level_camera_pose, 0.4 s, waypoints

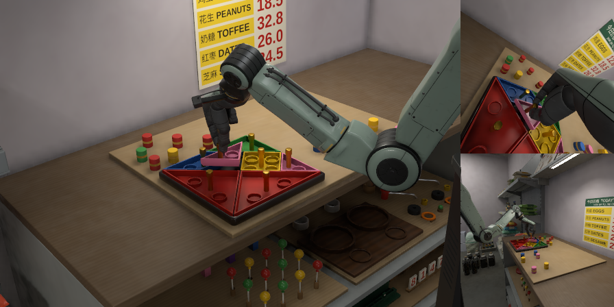R -49 626 1257, 3 100 7, -37 -6 93, 3, tips 19 40 149, 22 70 150, 8 54 78, -13 51 69. Base. Camera 726, -2 46 89, 100 4 0
R488656564503600507463494593003t500500500i500500500m500500500r500500500 B500500500

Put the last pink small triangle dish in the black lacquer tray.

R488658564504599509463493592000t501506499i501494498m500499501r500500501
